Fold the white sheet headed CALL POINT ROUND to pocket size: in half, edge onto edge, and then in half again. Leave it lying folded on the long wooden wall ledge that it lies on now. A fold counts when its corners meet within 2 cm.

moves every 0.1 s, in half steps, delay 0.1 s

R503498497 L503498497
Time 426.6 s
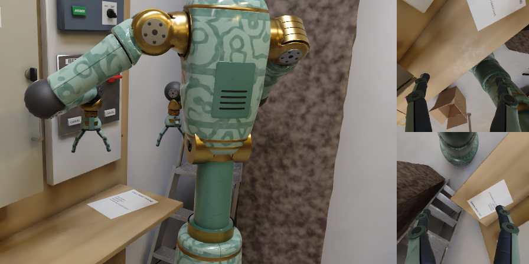C515 R487594569500600500404500470083t500451596i500549597e548547555 L430591529500600500596500529083t500550596i500451597e423543466

R507488496 L508498509500510500500
R516472493 L515500527500526500500
R521462490 L525500548500536500500
R523460489 L532500564500538500500
R524460487 L536500574501540501500
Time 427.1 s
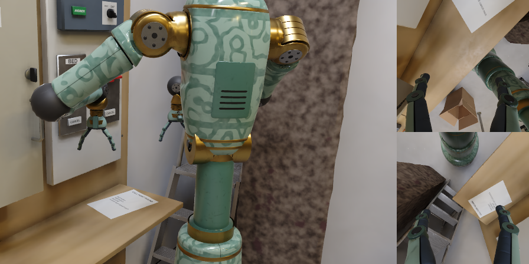C515 R490588567500600500404500471083t500450596i500549597e552546557 L435591538500600499600500507083t500550596i500451597e425547476

R523460486 L539500577501540501500
R521460487 L539500574500538500500
R521460487 L539500574500538500500
R521460487e517484511 L538500575500538500500
R523460489e518474519 L538500575500540500500
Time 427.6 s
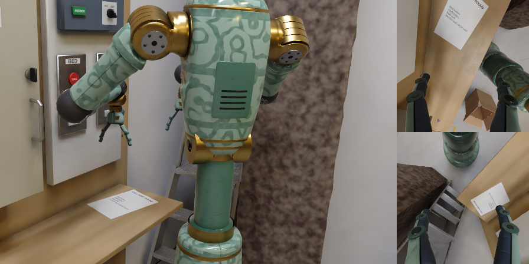C515 R495577565500600500404500470083t500450596i500549597e558543559 L444592559500600499596500471083t500550596i500451597e432551497

R523460489e518466521 L538502575501540501500
R521460487e518464521 L536502574503538500500
R517470489e511472514 L533500565501538499500
R509486494 L526500550500538500500
L517498531500556500500
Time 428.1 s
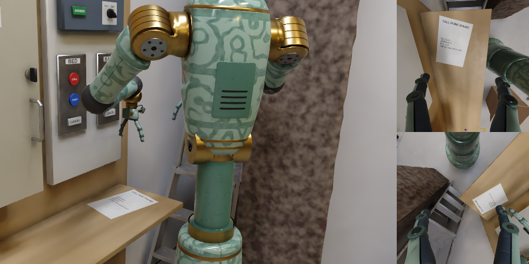C515 R499569563500600500404500470083t500450596i500549597e562536563 L453592577500600500579500439083t500550596i500451597e441548515

L508498511500582500500
L501498499500600500500
L499498496500606500500
L500498497501606499500
R503498497 L501498499500606500500
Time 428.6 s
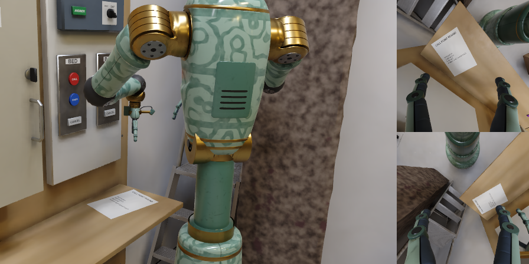C515 R499569563500600500404500470083t500450596i500549597e562536563 L453592579500600500504500400083t500550596i500451597e439544518

L503498497500606500500
L503498497500606500500
L501498496500582500500
L500498497500544500500
L501498499500516500500
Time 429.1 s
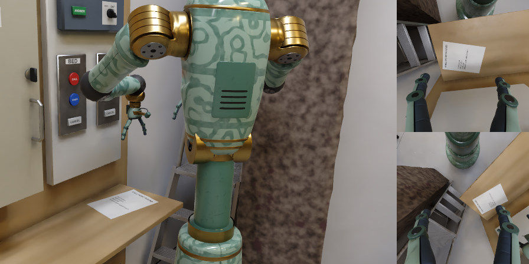C515 R499569563500600500404500470083t500450596i500549597e562536563 L453592579500600500433500426083t500550596i500451597e437542518

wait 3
L501498496
hold
R501498496
hold
hold
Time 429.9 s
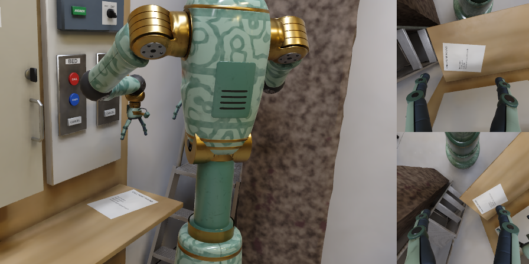C515 R499569562500600500404500470083t500450596i500549597e562536563 L453592579500600500432500427083t500550596i500451597e437542518

hold
R503500497 L501502499
R503510497e500512500 L501510499e503510503
R501522499e499526499 L503522497e501526501
R501532499e497540500 L500532497e504542501
R501542499e499546499 L500542497e506550500
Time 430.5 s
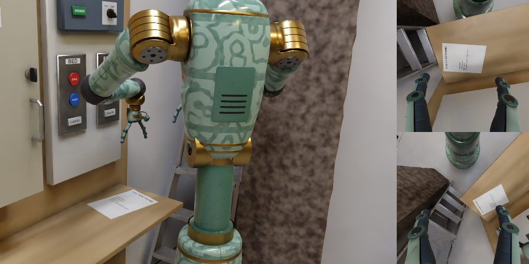C515 R500574562500600500404500471083t500450596i500549597e562541563 L453597579500600500432500427083t500550596i500451597e437547518

R500552497e500550497 L503550497e508552500
R500550497e500548497 L503548497e508550503
R503542497e499546499 L501542499e506546503
R503540497e500544500 L501540499e504546501
R501540499e499544501 L501540499e504546501
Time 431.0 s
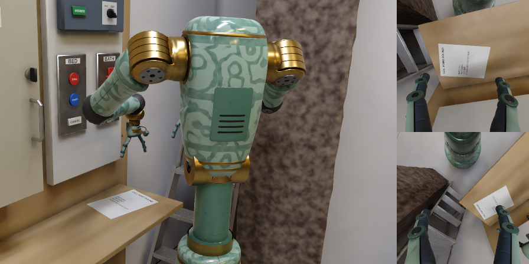C515 R500587562500600500404500470083t500450596i500549597e562554562 L453610579500600499432500427083t500550596i500451597e438560518

R501542499e499544501 L503540497e503546503
R501542499e499546501 L503542497e503546503
R501542496e499546501 L500542497e503548503
R501544496e499548501 L500544497e504548501
R501544499e499546501 L503544497e504548501
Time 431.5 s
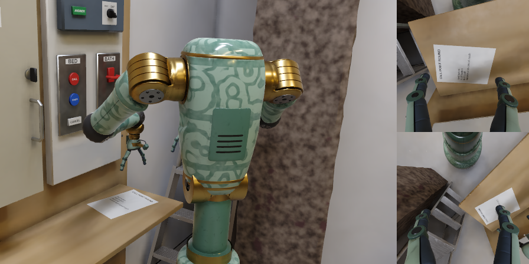C515 R500599562500600500404500470083t500450596i500549597e562567563 L453622579500600500432500427083t500550596i500451597e439573518

R501540499e499544501 L503540497e503546503
R501540499e499544501 L501540499e503546503
R501542499e499546501 L500542497e503546503
R501542499e499546501 L500542497e503546503
R500540497e499546501 L501540499e503546503
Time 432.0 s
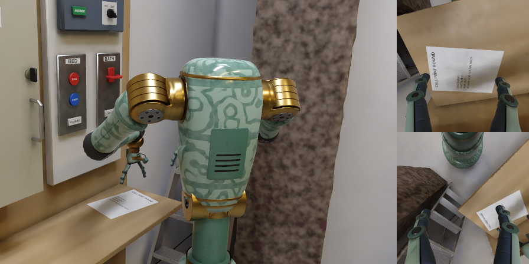C515 R500611562500600500404500470083t500450596i500549597e561579563 L453634579500600499432500427083t500550596i500451597e439586518

R500536497e497544503 L501534499e503546503
R501526499e497540506 L501524499e500542503
R501514499e497524503 L500514497e500528503
hold
hold
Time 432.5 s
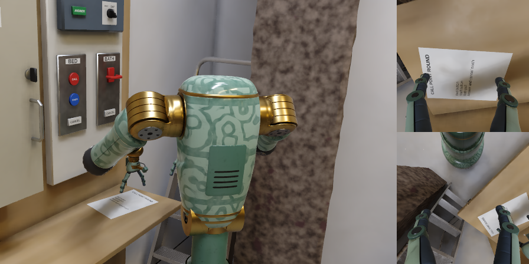C515 R499616562500600500404500470083t500450596i500549597e561587564 L453640579500600500432500427083t500550596i500451597e439595518

hold
hold
E500482
hold
L501498499
hold
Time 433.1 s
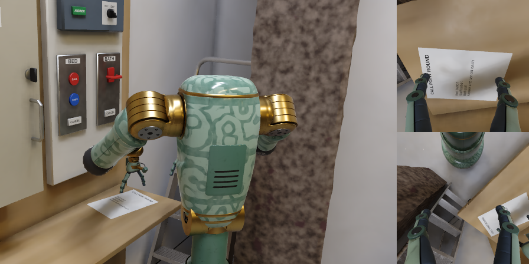C515 R499617562500600500404500470083t500450596i500549597e561587563 L453640579500600500432500427083t500550596i500451597e439595518

hold
hold
hold
E497486
E491461
E485435
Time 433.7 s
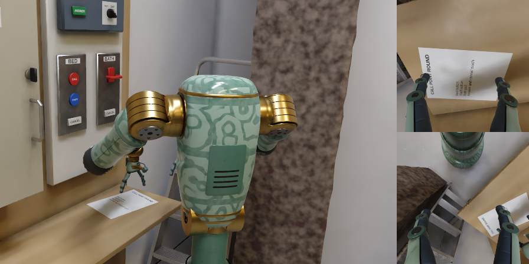C515 R499617562500600500404500470083t500450596i500549597e561587563 L453640579500600500432500427083t500550596i500451597e439595518

E483426
E486440
hold
hold
hold
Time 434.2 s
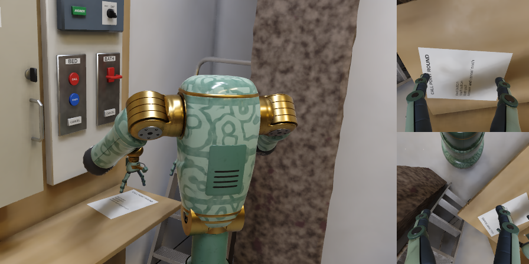C515 R499617562500600500404500470083t500450596i500549597e561587563 L453640579500600500432500427083t500550596i500451597e439595518

hold
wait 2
L498502499
L484518510
L468534522502500501500
L459542528
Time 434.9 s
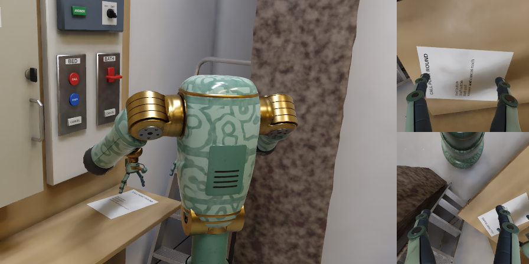C515 R499617562500600500404500470083t500450596i500549597e561587563 L451643581500600500432500427083t500550596i500451597e440594519

L461542527
L476536516
L492530503
L500518497
hold
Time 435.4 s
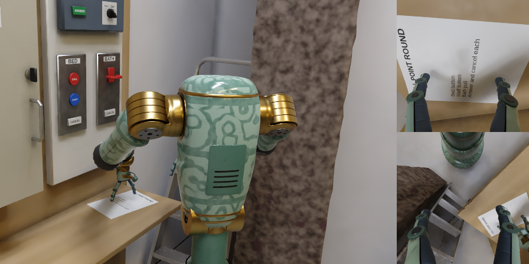C515 R499617562500600500404500470083t500450596i500549597e561587563 L444653586500600500432500427083t500550596i500451597e445593524

hold
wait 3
L502496494
hold
hold
hold
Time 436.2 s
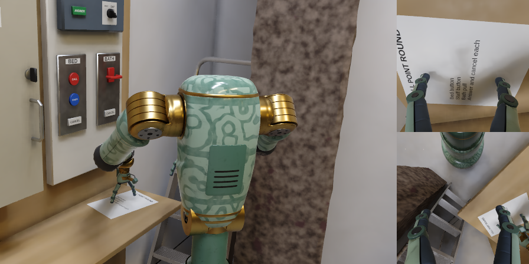C515 R499617562500600500404500470083t500450596i500549597e561587563 L444653585500600500432500427083t500550596i500451597e444594524

L503500497
L501504496
L501508496
L501508496
L501506496
L501506496
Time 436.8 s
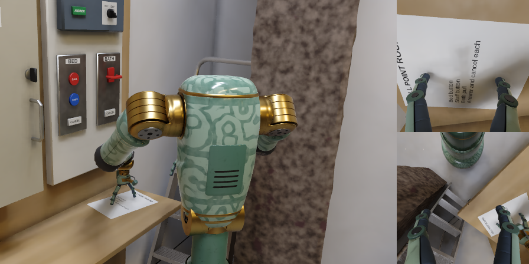C515 R499617562500600500404500470083t500450596i500549597e561587563 L444655585500600500432500427083t500550596i500451597e445594524

L503506497
L501506498
L501506498
L500506497
L501504496
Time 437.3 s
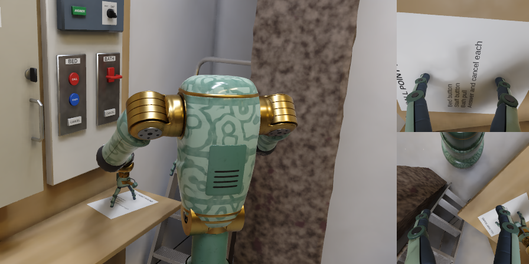C515 R499617562500600500404500470083t500450596i500549597e561587563 L444657585500600500432500427083t500550596i500451597e446594525

L501498498
hold
L501498496
hold
hold
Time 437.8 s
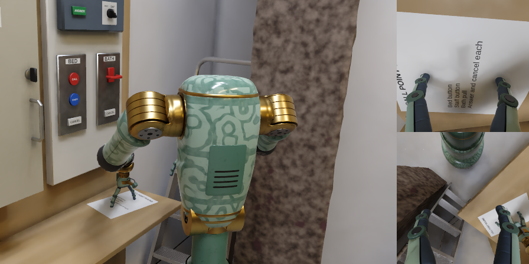C515 R499617562500600500404500470083t500450596i500549597e561587563 L444657585500600500432500427083t500550596i500450597e446594524

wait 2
L501498498501500498500
hold
L503502497i500501500
Lt500496500i500505500
Lt500494500i500505500
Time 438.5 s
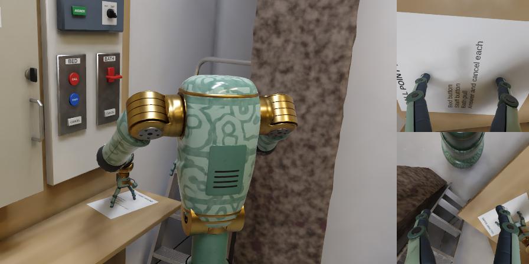C515 R499617562500600500404500470083t500450596i500549597e561587563 L444657585500600501432500427083t500550596i500451596e446594524

Li500506500
L500500497t500495502i500506502
Lt500490503i500514503
Lt500489503i500515503
hold
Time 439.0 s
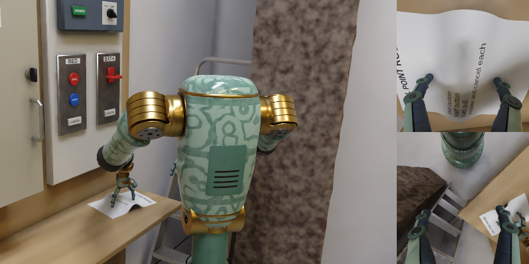C515 R500617562500600500404500470083t500450596i500549597e561587563 L444657585500600501432501427075t500544597i500459597e446594525

L501502496
L501502496t500492501i500510501
hold
Lt500493500i500509500
Lt500493500i500509500
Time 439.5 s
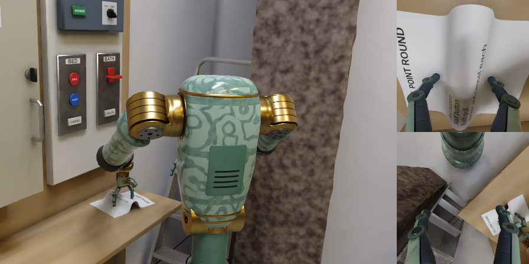C515 R499617562500600500404500470083t500450596i500549597e561587563 L444656585500600501432501427063t500538597i500465598e446594524

Lt500493500i500509500
Lt500493500i500509500
Lt500494500
Li500505499
hold
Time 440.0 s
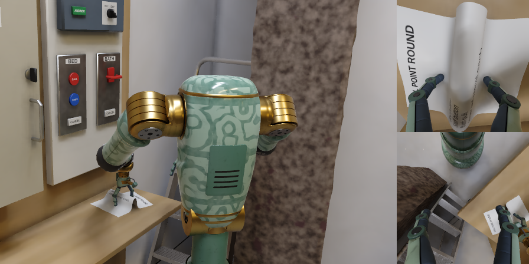C515 R499617562500600500404500470083t500450596i500549597e561587563 L444657585500600501432501427051t500533597i500471597e446594524

Lt500496499
Li500502500
hold
Lt500497500
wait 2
L501500496t500499500
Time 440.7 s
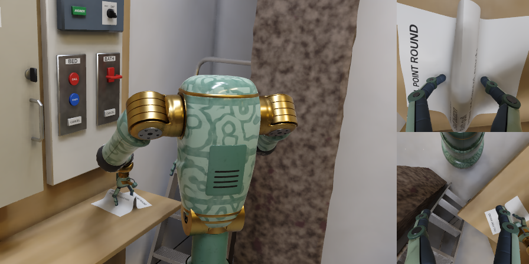C515 R499617562500600500404500470083t500450596i500549597e561587563 L444657585500600501432501427046t500529596i500472597e446594524

L503498497t500501500i500499500
Lt500503500i500497500
L501496496t500502500
L501494496
Lt500499500i500502500
L501492498t500495500i500507500
L501490498
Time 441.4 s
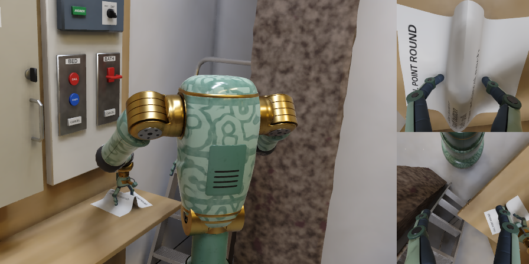C515 R499617562500600500404500470083t500450596i500549597e561587563 L444656585500600501432501427047t500530596i500472597e446594524

L501488496t500496500i500506500
L501488496t500496500i500506500
L501486498t500496500
L501486498t500495500i500505500
L503486497t500495499i500505499
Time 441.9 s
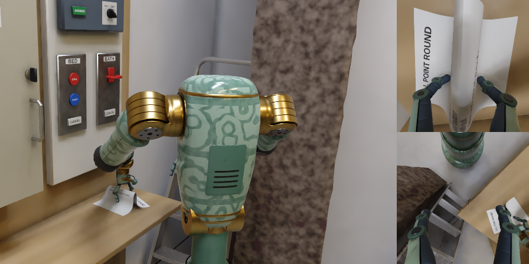C515 R499617562500600500404500470083t500450596i500549597e561587563 L444653585500600501432501427032t500523596i500480597e444594523

L503484497t500496500i500505499
L500482497t500496500i500505499
L500480497t500497500
L503480497t500497500i500504500
L503480497t500497500
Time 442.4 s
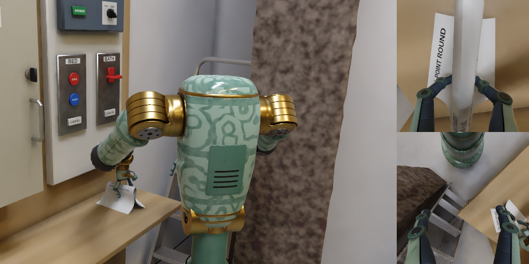C515 R499617562500600500404500470083t500450596i500549597e561587563 L444649585500600501432501427021t500517596i500486596e442593522

L501480498t500497500i500503500
L501478498t500497499i500503499
L501480496t500497499i500503499
L501480496i500503500
L501482498
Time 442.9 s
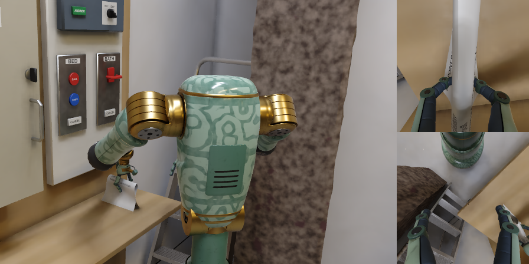C515 R499617562500600500404500470083t500450596i500549597e561587563 L444644585500600501432501427012t500513595i500490595e440592522

L501482498t500498500i500502500
L501484498
L501488498t500498500i500502499
hold
Li500502500
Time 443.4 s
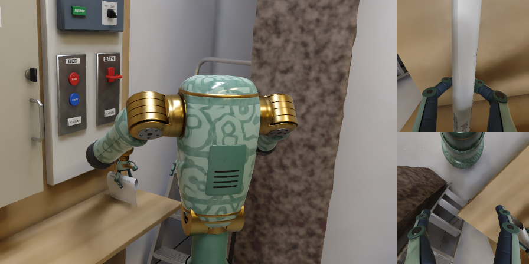C515 R499617562500600500404500470083t500450596i500549597e561587563 L444641585500600501432501427008t500511595i500492595e440592522

Lt500499500
hold
Lt500499500i500501500
Lt500498500i500501500
Li500502500
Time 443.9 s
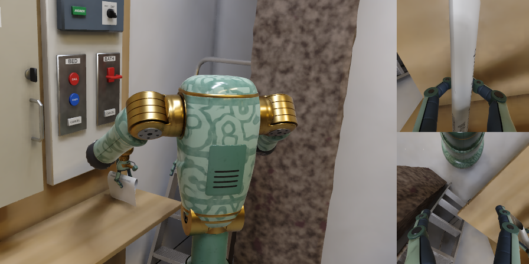C515 R499617562500600500404500470083t500450596i500549597e561587563 L444641585500600501432501427003t500508595i500494595e440592522

hold
Lt500499500
Lt500499500i500502500
Lt500498500
L508496494508500494500
L518496489520500483500t500498500i500502499
L525498487527500475500
L525502487528500474500
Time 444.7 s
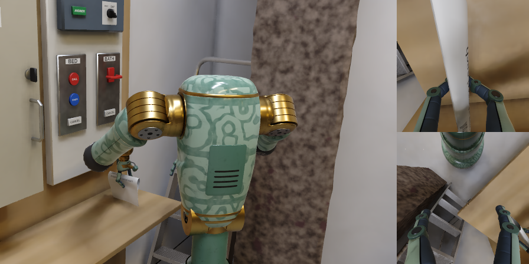C515 R499617562500600500404500470083t500450596i500549597e561587563 L447641584508599510433513427000t500507595i500496595e437595515

L525504487528500474500
L526506488528500474500t500498499i500503499
L527508487527500475500
L525510487527500475500
L518512489528500474500
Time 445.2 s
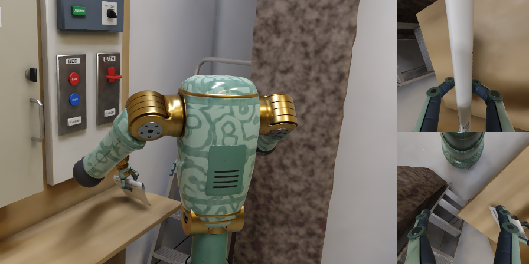C515 R499617562500600500404500470083t500450596i500549597e561587563 L453643582531589534440546435000t500506595i500496596e435601503

L507516492528500474500
L500520494528500474500
L497522495528500474500
L494522492527500475500
L494524489524500478500
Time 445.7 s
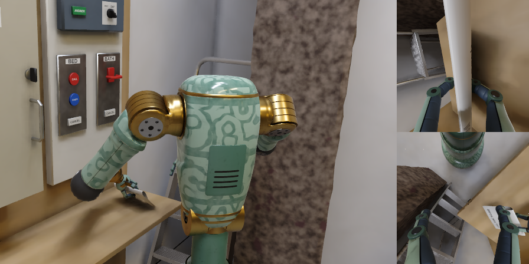C515 R499617562500600500404500470083t500450596i500549597e561587563 L454648581550567554455574450000t500506595i500496596e438606495

L494524489517500486500
L494522489
L497512492
L501504496
hold
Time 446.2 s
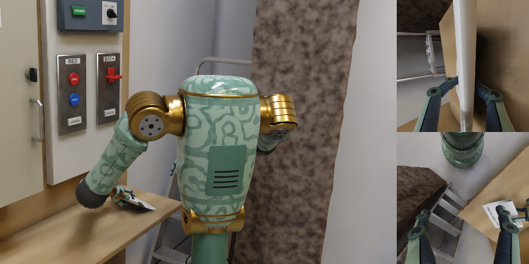C515 R499617562500600500404500470083t500450596i500549597e561587563 L453653579555557561461582458000t500506595i500496596e441608493

hold
L501500498488500511500
L500502497477500520500t500499500i500502500
L497502495473500525500t500501500i500498500
L498502493472500526500t500506501i500493501
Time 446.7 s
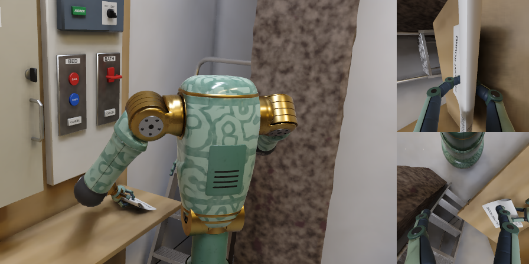C515 R499617562500600500404500470083t500450596i500549597e561587563 L452654578550568554454573450000t500507596i500496596e438606495

L497500492472500526500t500507501i500491501
L494500492473500525500t500506501i500492501
L494500492475500526500t500505500i500493500
L495500490476500524500t500505500i500494500
L494498489477500520500t500506500i500494500
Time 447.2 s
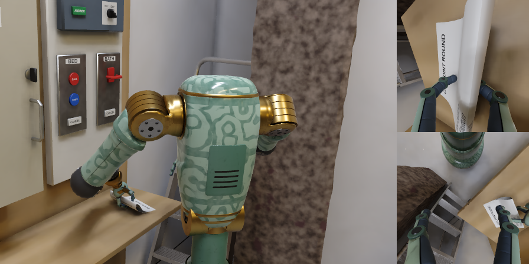C515 R499617562500600500404500470083t500450596i500549597e561587563 L450655576531589534440546435019t500515597i500486597e436602500

L492498491479500518500t500505500i500495500
L494500489481500518500t500506500i500493500
L494500489483500517500t500505500
L494498489485500514500t500508500i500493500
L494496489488500511500t500506500
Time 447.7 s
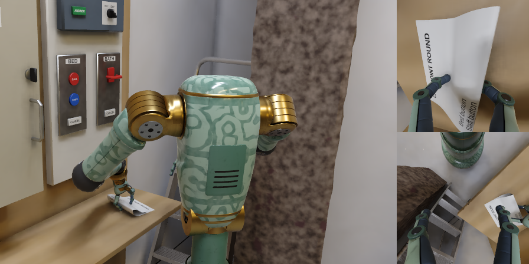C515 R499617562500600500404500470083t500450596i500549597e561587563 L448655573515597517434523429036t500523597i500477597e435601504

L495496490489500509500t500508500i500492500
L497496492489500509500t500505500i500494500
L498494493487500512500t500507500i500492500
L498492493485500514500i500494500
L498494496488500514500
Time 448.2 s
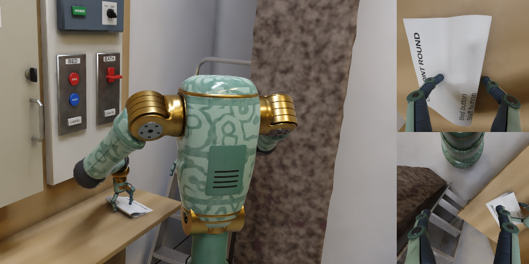C515 R499617562500600500404500470083t500450596i500549597e561587563 L446654571505600506432508427056t500534597i500467597e436599507

L500496497492500509500
hold
hold
hold
L503494500491500508500
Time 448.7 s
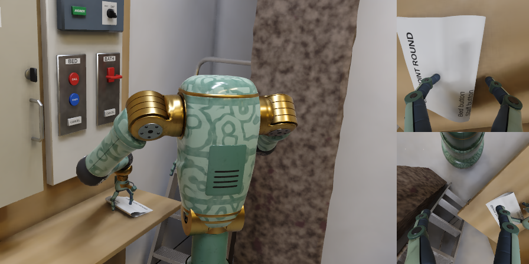C515 R499617562500600500404500470083t500450596i500549597e561587563 L446654571500600501432501427061t500536597i500464597e437599509

L504490501483500514500
L504490501481500518500
L504490501481500518500t500498500i500502500
L504490501480500520500t500499500i500501500
L506492502481500518500t500497500i500503500
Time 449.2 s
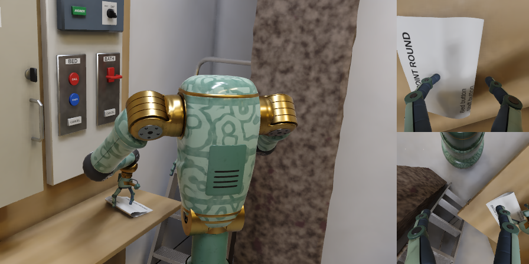C515 R499617562500600500404500470083t500450596i500549597e561587563 L446652572487598486433481428059t500535597i500465597e441597517

L506494502485500514500t500496500i500506500
L507496504489500509500t500497500i500504500
L507496504491500508500t500498500i500504500
L507498504493500508500t500498500i500505500
L507500504493500508500t500498500i500504500
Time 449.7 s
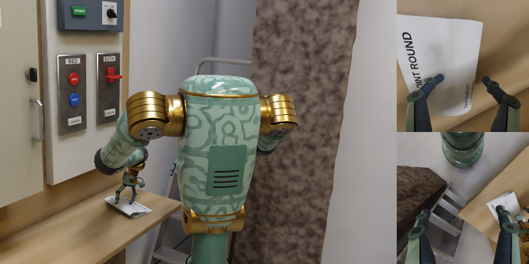C515 R499617562500600500404500470083t500450596i500549597e561587563 L447651573476594474436465431050t500531597i500470597e447595523

L505498504492500506500t500497500
L504498501
L503498497499500502500t500499500i500505500
Lt500498500i500508499
L500498497t500497500i500504500
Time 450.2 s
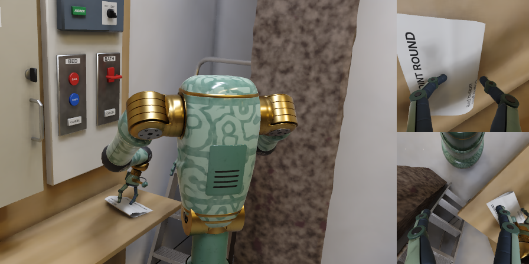C515 R499617562500600500404500470083t500450596i500549597e561587563 L448651574473591470438460433042t500528597i500476597e449595526

Lt500499500i500497500
hold
hold
hold
hold
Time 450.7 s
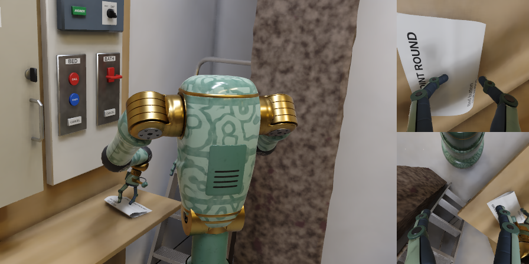C515 R499617562500600500404500470083t500450596i500549597e561587563 L448651574473591470438460433041t500527597i500475597e449595526

L500502494512500489500
L497508492524500478500
L495510490528500474500
L497512492527500475500
L495512493524500478500
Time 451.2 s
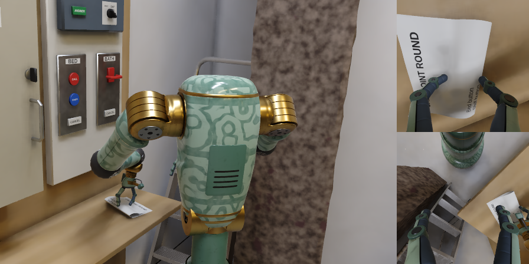C515 R499617562500600500404500470083t500450596i500549597e561587563 L447654573489599488433483428041t500527597i500475597e442598517

L495512493521500482500
L500512494515500486500
L500510494511500491500
L500506497508500494500
L500504497504500495500
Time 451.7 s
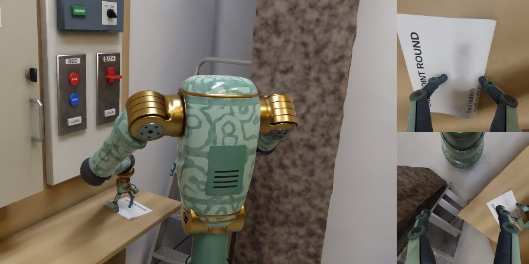C515 R499617562500600500404500470083t500450596i500549597e561587563 L447657572501600501432501426042t500526596i500474597e438600510

hold
L500504497501500498500
hold
hold
hold
